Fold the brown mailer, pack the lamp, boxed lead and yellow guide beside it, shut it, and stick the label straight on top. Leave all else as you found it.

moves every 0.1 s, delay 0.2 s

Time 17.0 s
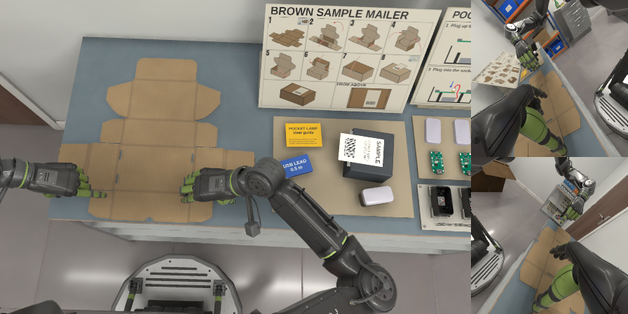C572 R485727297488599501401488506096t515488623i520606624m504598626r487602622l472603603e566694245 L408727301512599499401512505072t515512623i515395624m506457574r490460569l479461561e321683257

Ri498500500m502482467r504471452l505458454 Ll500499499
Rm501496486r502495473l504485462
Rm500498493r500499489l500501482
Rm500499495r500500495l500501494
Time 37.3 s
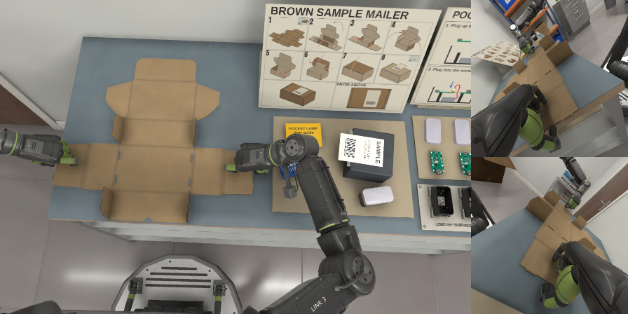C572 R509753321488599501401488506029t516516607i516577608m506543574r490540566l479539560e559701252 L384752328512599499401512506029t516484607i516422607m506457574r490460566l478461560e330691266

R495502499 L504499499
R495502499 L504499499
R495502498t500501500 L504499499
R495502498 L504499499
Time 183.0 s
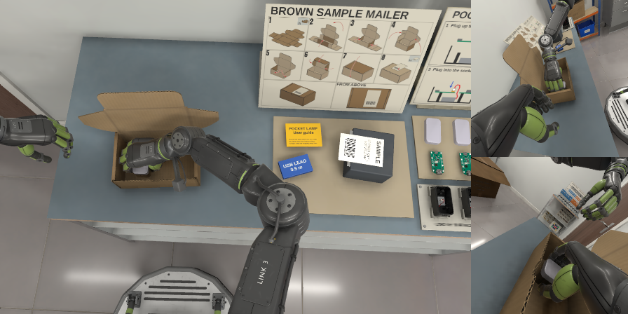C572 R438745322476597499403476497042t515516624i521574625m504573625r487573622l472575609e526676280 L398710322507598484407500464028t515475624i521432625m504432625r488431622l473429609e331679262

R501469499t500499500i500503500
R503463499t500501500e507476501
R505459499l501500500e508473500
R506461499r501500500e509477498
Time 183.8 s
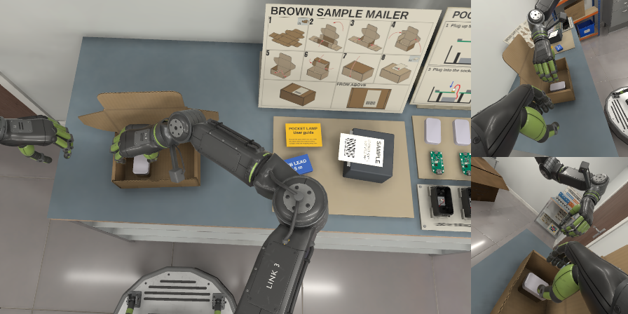C572 R441722322476597499403476497050t515514624i521579625m504579625r488580622l473582609e532662280 L398710321507598484407500464028t515475624i521432625m504432625r488431622l473429609e331679262

R504498499t500494500i500506500m500506500r500506500l500506500
R521491499500503498500t500491500i500509500m500510500r500509500l500507500
R540486499500506496500
R550487498500506495500e531483482
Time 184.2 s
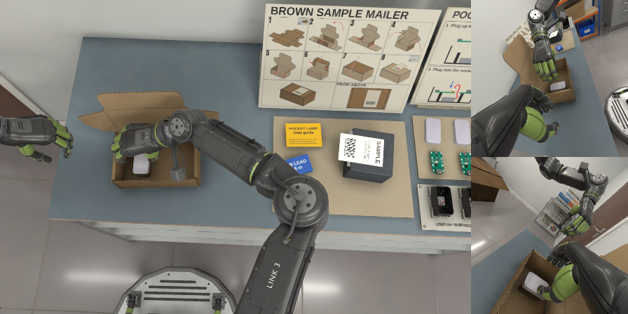C572 R442722322477597499403477497056t515511625i521583626m504583625r488583622l473586609e532662280 L398711322507598484407500464028t515475624i521432625m504432625r488431622l473429609e331678262

R552492498499505495500t500498500l500501500e528487482
R552494499499505495500e527490480
R552494499499505495500l500502499e525492480
R552494498499505495500e523494480
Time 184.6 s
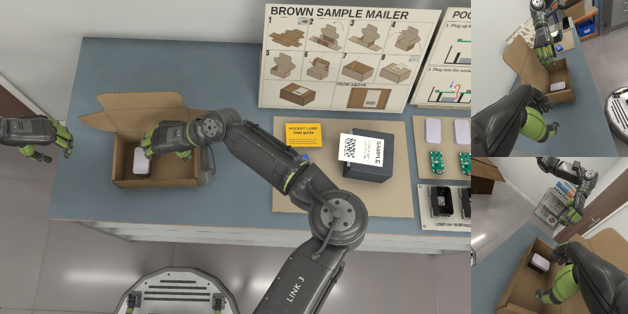C572 R464718322484599500402484506069t515505624i521588625m503589625r488589622l473590609e545655272 L398710321507598484407500464028t515475624i521432625m504432625r488431622l473429609e331678262

R552494498499505495500e521492479
R552495499499505495500
R552494499500506495500
R552495499500506494500
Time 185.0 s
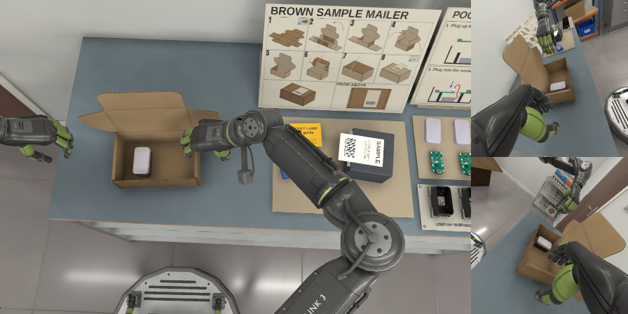C572 R488716322491600500401491514069t515505624i521588625m503589625r488589622l474588610e556652262 L398711321506598484407500464028t515475624i521432625m504432625r488431622l473429609e331678262

R550496499499506495500e512497484
R542498499499509497500e511497484
R532500498499513498500e510498485
R524501498500516498500
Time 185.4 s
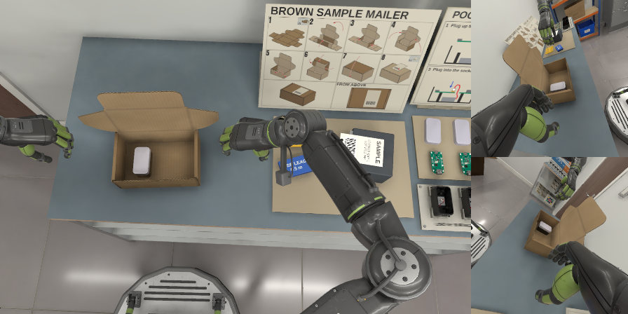C572 R510714322498600500403498524069t515505624i521588625m503589625r488589622l474588610e564651252 L398710321506598484407500464028t515475624i521432625m504432625r488431622l473429609e331678262

R519501498500517499500
R518501499500518500500
R518502499500519500500
R518503498500518500500
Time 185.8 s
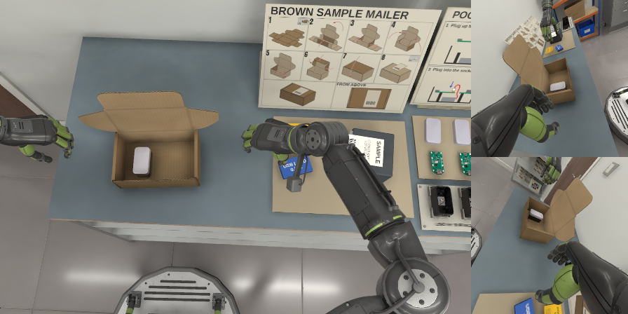C572 R521715321500600500412500547069t515505624i521588625m504589625r488589622l474588610e568650244 L398710321506598484407500464028t515475624i521432625m504432625r488431622l473429609e331678262

R518505498500518500500
R517506499501518500500
R516507499501518499500
R514509499500518499500
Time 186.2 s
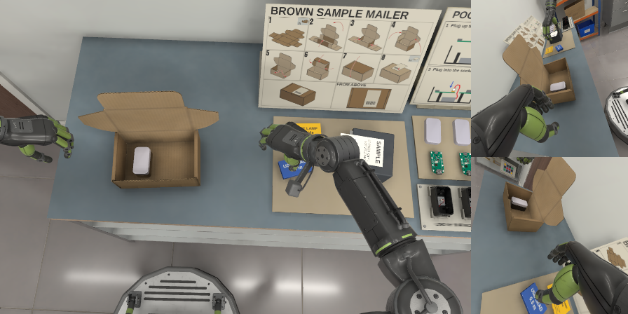C572 R529717321499600500429500570069t515505624i521588625m504589625r488589622l474588610e572651237 L398710321506598484407500464028t515475624i521432625m504432625r488431622l473429609e331678262

R513511499500519500500e503506493
R512511500500519500500e503507493
R511513499500518500500
R510514500500518500500
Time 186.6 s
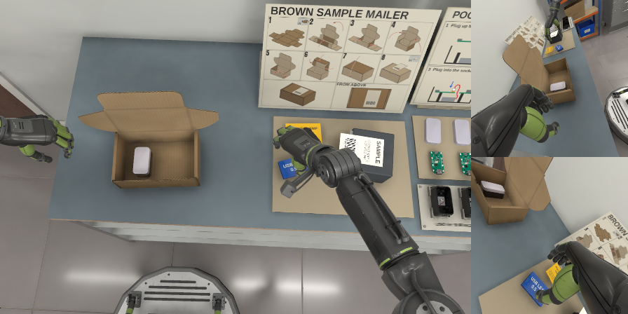C572 R536722321500600500452500588069t515505624i521588625m504589625r488589622l474588610e573652233 L398710322506598484407500464028t515475624i521432625m504432625r488431622l473429609e331678262

R509515500500517500500
R504508500501511500500
hold
R500499499
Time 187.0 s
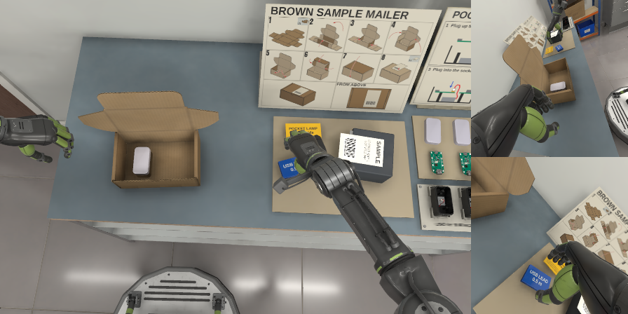C572 R540729322500600500475500597069t515505624i521588625m504589625r488589622l474588610e574654232 L398710322506598484407500464028t515475624i521432625m504432625r488431622l473429609e331678262

hold
R500499497t500494500i500507500m500506500r500507500l499507498
R504499490499499500500t500483499i500517499m500517501r500515500l498517493
R507498484499498500500m501516500r500513500
R505498488i500509498r500508500
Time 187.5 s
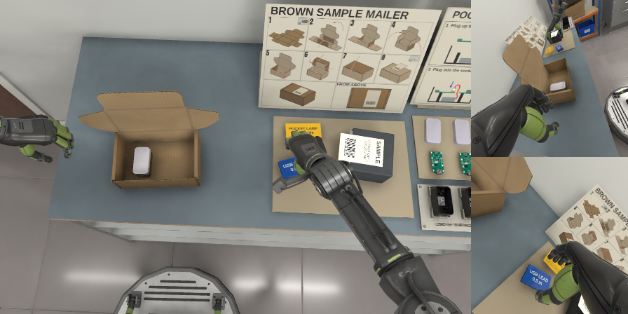C572 R540729321500600500477500597072t515503625i521590626m503591625r488591622l474589609e574654231 L398710321506598484407500464028t515475624i521432625m504432625r488431622l473429609e331678262

Rr500505500
hold
hold
R499499499
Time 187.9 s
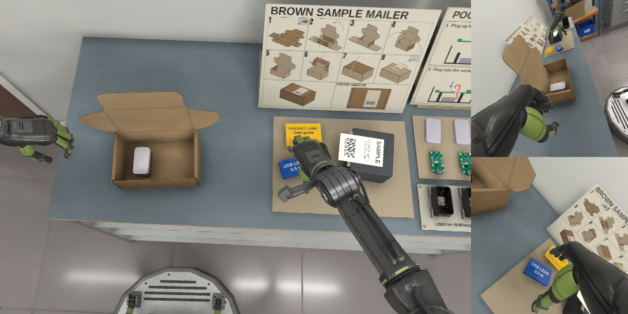C572 R542729317500600500475500597096t515488623i521604625m504606625r488605622l472604602e575655227 L398710321506598484407500464028t515475624i521432625m504432625r488431622l473429609e331678262

hold
hold
R500507499
R500519499
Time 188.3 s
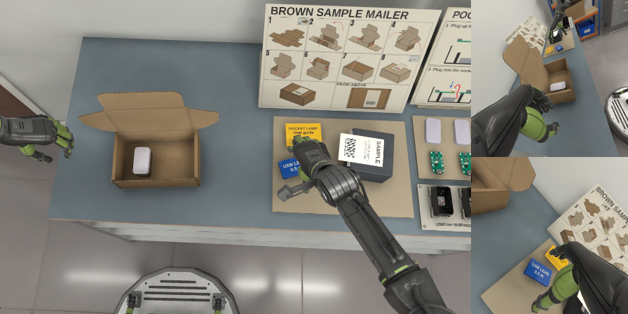C572 R542729317500600499475501597096t515488623i521603625m504606625r488607622l472604602e575655227 L398710322506598484407500464028t515475624i521432625m504432625r488431622l473429609e331678262

R500526499
R500527499e498510508 Le501500501
R499524499e497510507
R500521499
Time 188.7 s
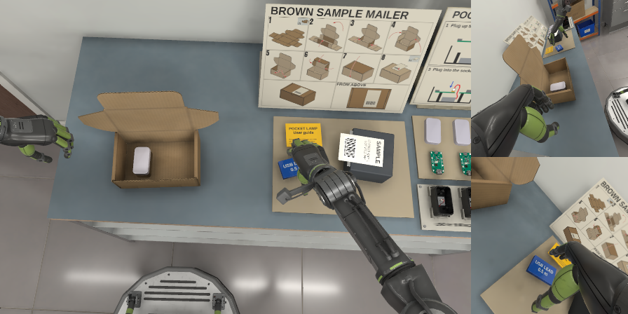C572 R542736317500600499475501597096t515488623i521603625m504607625r488607622l472604602e575657229 L398710321506598484407500464028t515475624i521432625m504432625r488431622l473429609e331678262

R499515499
R499509499
R500504499
hold
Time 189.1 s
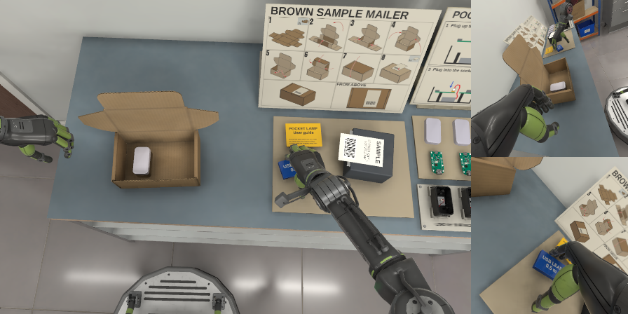C572 R542746317499600499475501597096t515488623i521603625m504607625r488607622l472604602e574660232 L398710321506598484407500464028t515475624i521432625m504432625r488431622l473429609e331679262

hold
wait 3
R498498499
hold
hold
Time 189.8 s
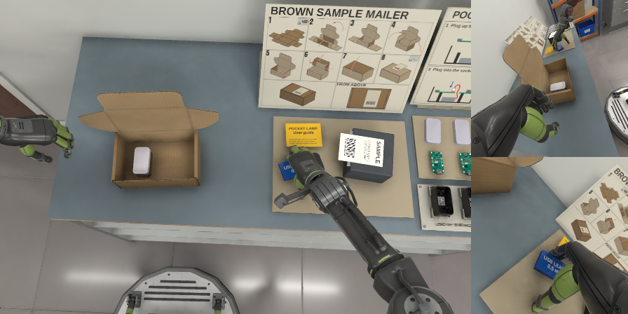C572 R542747317500600499475500597096t515488623i521603625m504607625r488607622l472604602e574661233 L398710321506598484407500464028t515475624i521432625m504432625r488431622l473429609e331678262

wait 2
Rt500510501i500496500m500495500r500495500l500497502
hold
Rt500508501m500494500r500496500
Rt500506500m500494500r500496500l500497502
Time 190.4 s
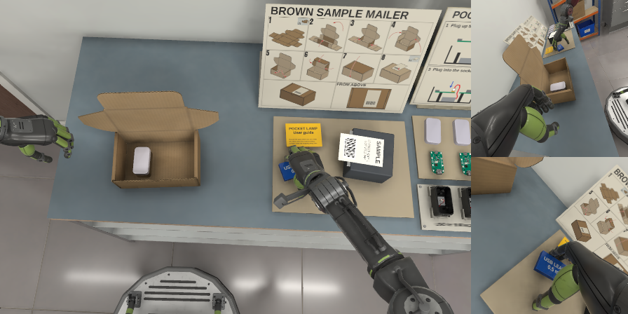C572 R542747317500600499475500597093t515494624i520599626m504604625r488604622l472603603e574661233 L398710321506598484407500464028t515475624i521432625m504432625r488431622l473429609e331678262

Rt500506500i501504498m500494500r500496500l500496502
Rt500506500m500494500r500496500
Rt500506500i501509497m500495500r500496500
Rt500507500m500495500r500496500l501498501
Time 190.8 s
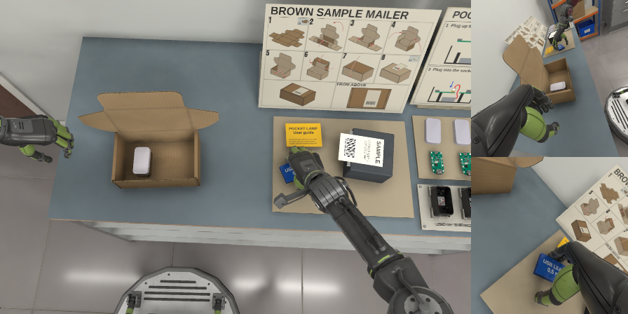C572 R542747317500600499475500597078t515502624i521595627m504596625r488599622l472599605e574661233 L398710321506598484407500464028t515475624i521432625m504432625r488431622l473429609e331678262

Ri500508498m499495500r500496500
Rt500505500m499495500r500496500l500498501
Rt500504500m500495500r500495500l500496502
Rt500504500m500495500r500495500l500496502
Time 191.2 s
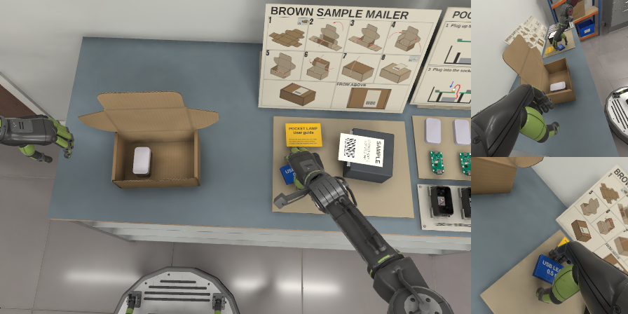C572 R542747317500600499475500597071t515509624i521601626m504590625r488594622l473596606e574661233 L398710321506598484407500464028t515475624i521432625m504432625r488431622l473429609e331678262

Rt500503500m500495500r500495500l500496502
Rt500503500m500495500r500495500l500496501
Rt500503500m500495500r500495500l500495501
Rm500495500r500495500l500494500
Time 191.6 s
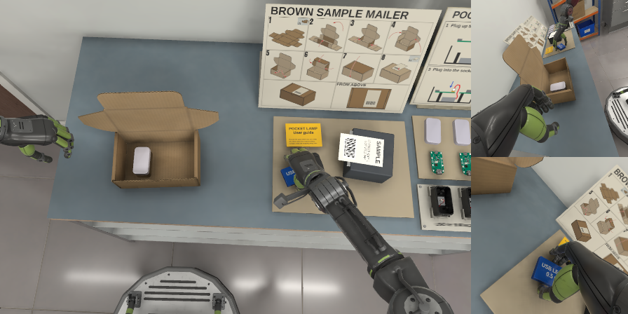C572 R542747317500600499475500597065t515514624i521603625m504584625r488587622l473591608e574661233 L398710321506598484407500464028t515475624i521432625m504432625r488431622l473429609e331678262

Rt500497500m500495500r500495500l500494500
Rt500499500m501500500r500504500l500500501
Rt500507499i500496501m500500499l500505500
Rt501515498i500493502m500498499
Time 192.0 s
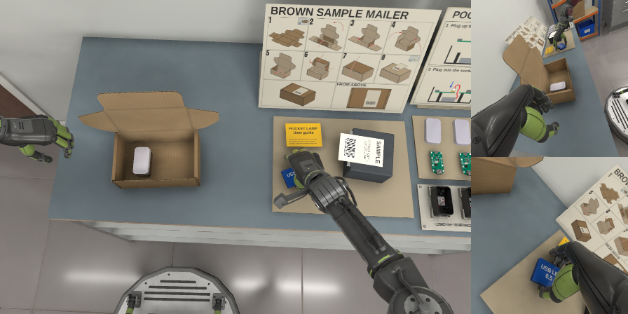C572 R542747317500600499475500597063t515513624i521603625m504579625r488581622l473584609e574661233 L398710321506598484407500464028t515475624i521432625m504432625r488431622l473429609e331678262

Rt501517498i500492502m500496499
Rt500511499m500493500
Rt499509499i500497501m500490499r500498500l499501499
Rm500488498
